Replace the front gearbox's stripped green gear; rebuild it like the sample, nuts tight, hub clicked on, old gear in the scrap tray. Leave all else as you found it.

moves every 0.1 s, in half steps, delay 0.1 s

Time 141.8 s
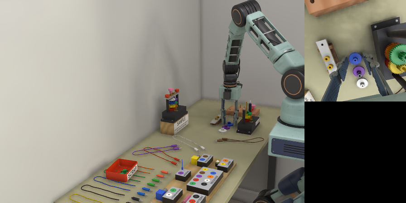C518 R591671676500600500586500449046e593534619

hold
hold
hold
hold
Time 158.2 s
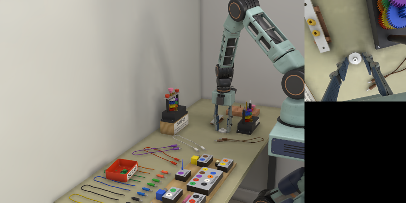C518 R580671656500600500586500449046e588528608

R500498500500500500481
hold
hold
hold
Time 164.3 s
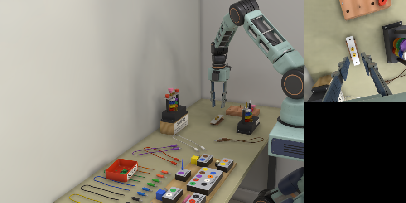C518 R579653688500600499586499449039e590534616

R498544502
R502520502
hold
R500500500
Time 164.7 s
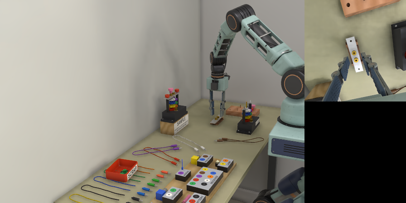C518 R578663688500600500586500448039e588539620

hold
R500502500
R500512500
R500522498
R500524498
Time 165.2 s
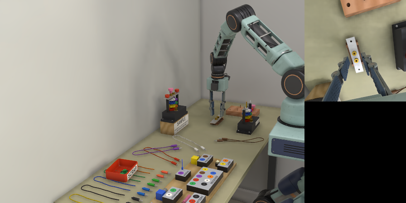C518 R578664689500600500586500449039e588539620

R500520500
R500516502
R500512500
R500508500
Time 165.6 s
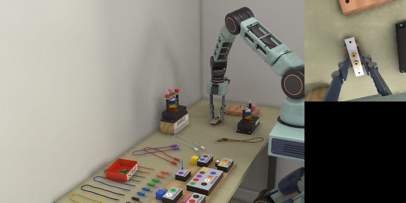C518 R578668688500600500586500449039e588542622

hold
R500500500
R500498500500500500478
hold
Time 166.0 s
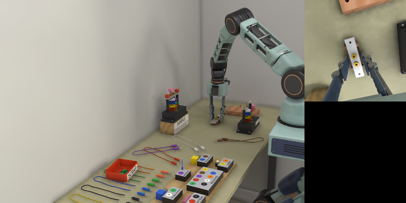C518 R578669688500600500586500449039e587542622

R500500500
hold
hold
hold
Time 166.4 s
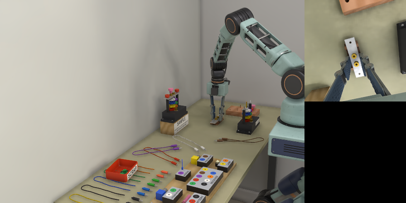C518 R578669688500600500586500449026e588542622

hold
hold
R500482498
R505460497
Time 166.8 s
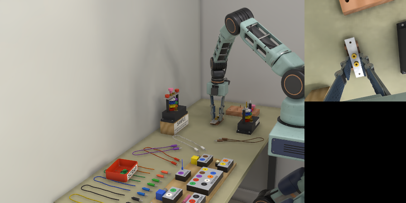C518 R578669688500600500586500449026e587542622

R516434488
R530420479
R544412469
R553416460
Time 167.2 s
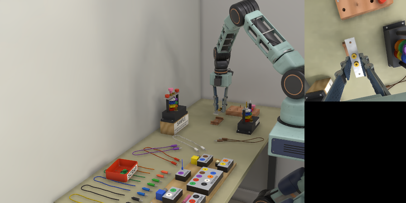C518 R583654685500600501586501449026e591533616

R560422453
R567428452
R571436449
R571450449
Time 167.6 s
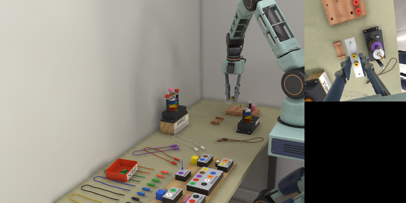C518 R596637675499600501586501449026e600518604

R562472456
R553490462
R532508477
R516520488
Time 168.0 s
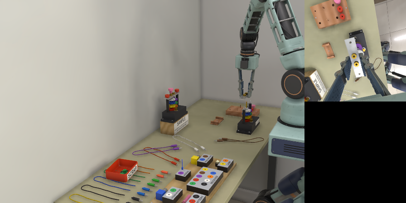C518 R609632666499600500586501449026e608510595

R507520495
R502514498
hold
R500502500
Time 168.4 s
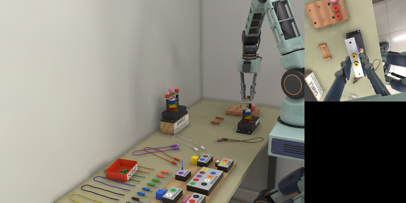C518 R610636665500600500586500449026e608511596

hold
hold
R500504500
R500510500
R500512500
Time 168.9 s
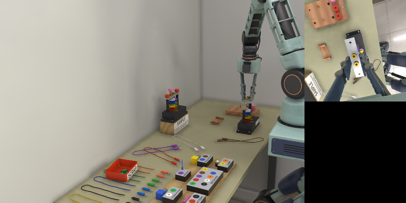C518 R610637665500600500586500449026e608511596

R500512500
R500514500
R500516500
R500516500
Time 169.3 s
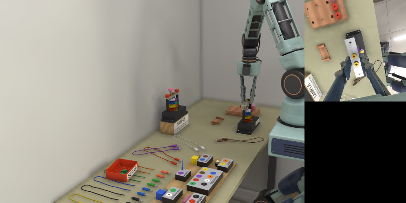C518 R610640665500600500586500449026e608512598

R500516500
R500516500
R500514500
R500514500
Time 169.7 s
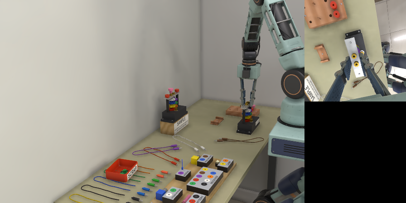C518 R610643665500600500586500449026e607513600

R500514500
hold
R500502500
hold
hold
R500500500
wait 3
R500500500500500500513
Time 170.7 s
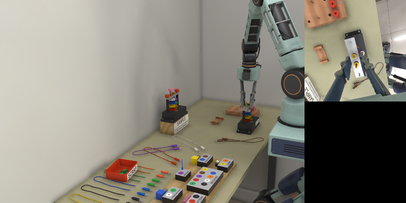C518 R610645665500600500586500449026e606514601

hold
hold
hold
R500494500
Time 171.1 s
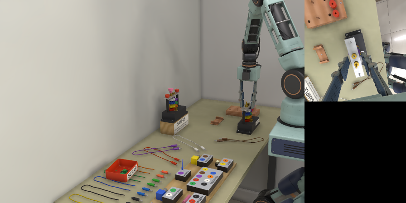C518 R610645665500600500586500449039e606514601

R500478500
R501464504500500500491
R506458515
R513462533
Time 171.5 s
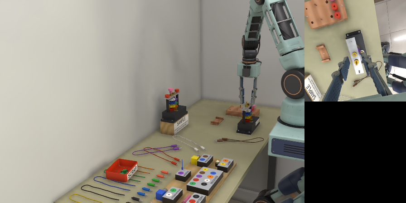C518 R610640665500600500586500449034e607513599

R524474563
R531492584
R535512597
R533532593
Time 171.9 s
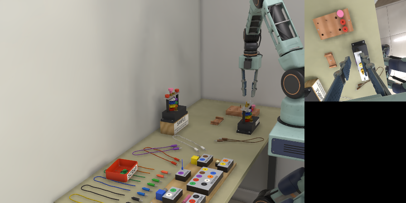C518 R616635680500600499586500449030e608516605

R532550588
R526564573
R519574554
R511572532
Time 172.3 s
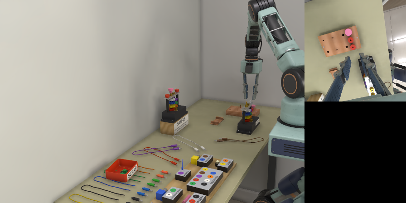C518 R622647698500600499586499449030e610530622

R503556517
R501532504
R502514500
R500504500
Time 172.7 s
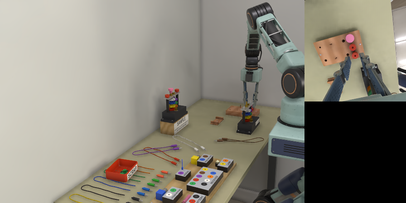C518 R624658701500600499586500449030e610539629

R498500500
hold
hold
R500512500
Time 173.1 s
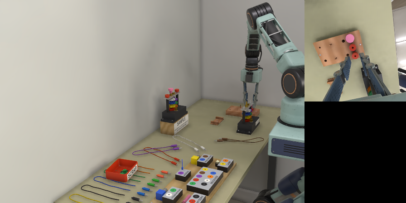C518 R623658701500600500586500449030e610539629

R500524500
R500526500
R500524500
R500518500
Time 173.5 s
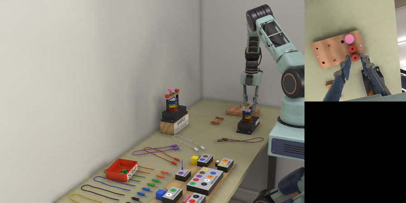C518 R623662701500600500586500449030e610540630

R500514500
R500508500
hold
hold
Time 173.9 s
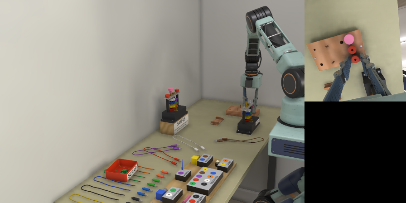C518 R623665701500600500586500449030e610542632

R500500500500500500482
hold
hold
hold
hold
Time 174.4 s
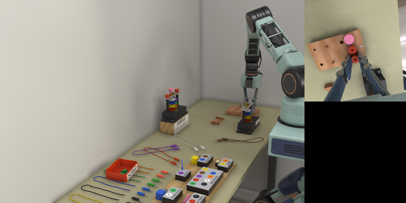C518 R623665701500600500586500448021e610542632

hold
hold
hold
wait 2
R500480500500488498500
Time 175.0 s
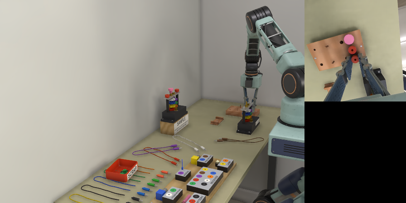C518 R623665701500600500586500449020e610542632

R498460498500472498500
R494442489500444500500
R493436479500420500500
R490434472500408500500
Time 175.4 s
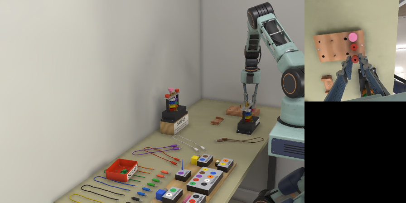C518 R623658700500600500595500470020e612537628

R487442467498406500500
R486452465498406500500
R484454463500404500500
R484460461500408498500
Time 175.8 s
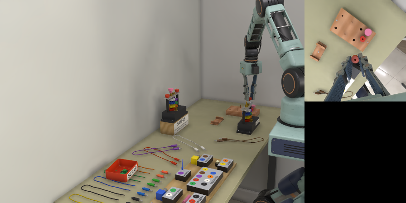C518 R620644693500600500592500540020e617525619

R482464461498408498500
R483466459498406500500
R483468457498404500500
R483470457500406500500
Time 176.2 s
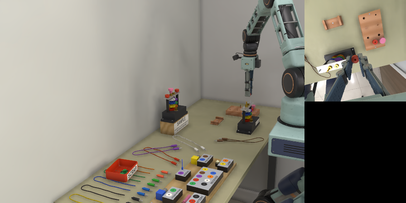C518 R616636684500600500543500590020e622517611

R481474456500408500500
R480478452498408500500
R478480450498406498500
R478484450500406498500
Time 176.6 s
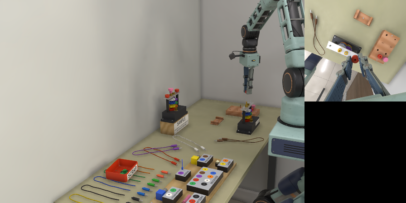C518 R612630674500600500474499596020e626511602

R478488448500406500500
R477498445498408500500
R475508443498406500500
R480524450498412500500
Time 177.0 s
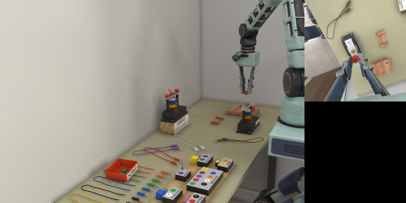C518 R607628663500600501417500556020e627507593

R484536461498422500500
R489538478500442500500
R495530491500462500500
R498520498500476500500
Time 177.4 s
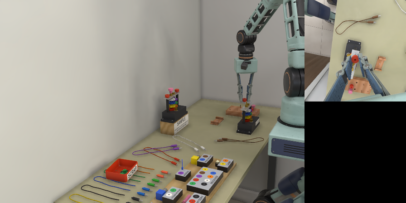C518 R604634654500600500400500502020e628507592

R500512500500486500500
R500506500
hold
hold
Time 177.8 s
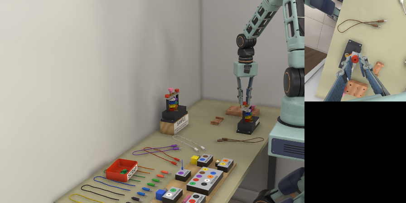C518 R603637654500600500401500489020e629507594

hold
R500502500
R500508500
R500512500
R500512502
